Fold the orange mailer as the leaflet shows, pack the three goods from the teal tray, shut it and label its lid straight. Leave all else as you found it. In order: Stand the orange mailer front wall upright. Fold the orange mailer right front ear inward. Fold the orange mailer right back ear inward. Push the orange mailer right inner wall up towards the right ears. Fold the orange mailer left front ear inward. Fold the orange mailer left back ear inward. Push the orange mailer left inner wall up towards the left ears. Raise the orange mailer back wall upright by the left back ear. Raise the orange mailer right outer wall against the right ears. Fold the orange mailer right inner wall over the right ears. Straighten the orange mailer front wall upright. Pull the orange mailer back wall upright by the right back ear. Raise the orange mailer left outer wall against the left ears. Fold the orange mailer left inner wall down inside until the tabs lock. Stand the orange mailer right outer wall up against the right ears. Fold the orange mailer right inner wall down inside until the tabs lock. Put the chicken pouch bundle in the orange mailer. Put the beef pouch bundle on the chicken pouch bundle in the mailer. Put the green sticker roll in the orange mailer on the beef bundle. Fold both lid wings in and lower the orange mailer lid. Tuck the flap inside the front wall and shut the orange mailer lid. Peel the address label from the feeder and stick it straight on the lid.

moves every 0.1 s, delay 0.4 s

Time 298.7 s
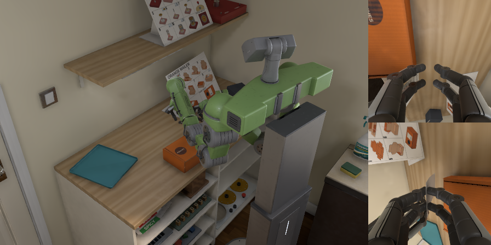C536 R512794666456576547553565445000t519491644i518501644m482501644r482491645e594793610 L491803675507597524429489569016t518516647i518484646m482485646r482515646e513767592

R500500499499499500500
hold
hold
R502507500499499501500
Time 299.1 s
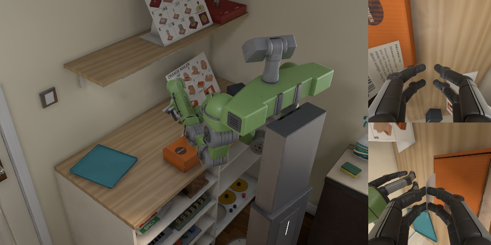C536 R505794651459581541559558443000t519491644i518501644m482501644r482491645e590790609 L491803675507597524429488569016t518516647i518484646m482485646r482515646e513767592

R502515501
R501516502i500479488m500478487
R501511500 L501500498
R505508496501499501500 L504505491497499502500
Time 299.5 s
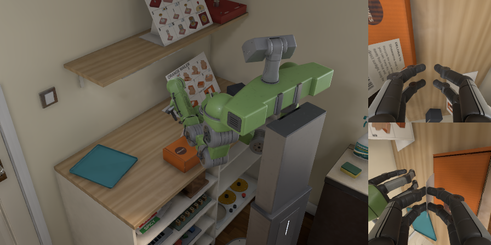C536 R505794651459582540559557443000t519491644i518501644m482501644r482491645e590791610 L491803675507597524429488569016t518516647i518484646m482485646r482515646e513767592

R509508491502499502500 L508509483494499503500
R513513486504500504500 L510512480493499503500
R516519484506500506500 L510512479492499503500
R516522485507500507500 L509513479492499503500
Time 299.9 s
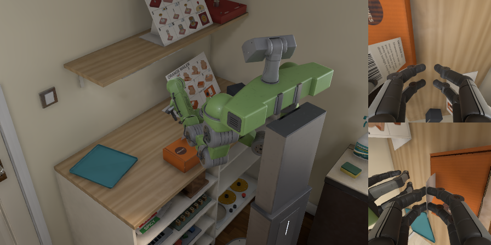C536 R506800652458582539559557443000t519491644i518501644m482501644r482491645e593793609 L491803675507597524429488569016t518516647i518484646m482485646r482515646e514767591

R513522488507500507500 L509512480492499503500
R509521491507500507500 L509513480492499503500
R506519493507500507500 L509514480492499503500
R504515494505500506500 L510517483
